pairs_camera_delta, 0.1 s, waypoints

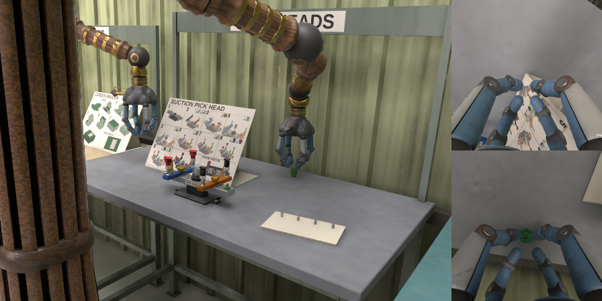R 262 44 1570, -2 96 26, -30 -26 92, 35, tips 0 -27 179, 28 0 179, 0 28 179, -28 0 179. L -335 -79 1627, -2 97 26, -53 -23 82, 25, tips 0 22 178, 23 0 179, 0 -22 178, -22 0 179. Base. Camera 507, 3 -96 -26

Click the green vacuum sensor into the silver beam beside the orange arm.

R: position x=+0 y=+0 z=+0 grip=-1 thumb thumb_x=+0 thumb_y=+0 thumb_z=+0 index index_x=+0 index_y=+0 index_z=+0 middle middle_x=+0 middle_y=-1 middle_z=+0 ring ring_x=+0 ring_y=+0 ring_z=+0 | L: position x=-21 y=+0 z=+35 rotation rx=+0.3 ry=-0.1 rz=+0.2 grip=+1 thumb thumb_x=+0 thumb_y=-1 thumb_z=+0 index index_x=-1 index_y=+0 index_z=-1 middle middle_x=-1 middle_y=+1 middle_z=-1 ring ring_x=+0 ring_y=+0 ring_z=+0 | base forward=+0 left=+0 turn_left=+0.0
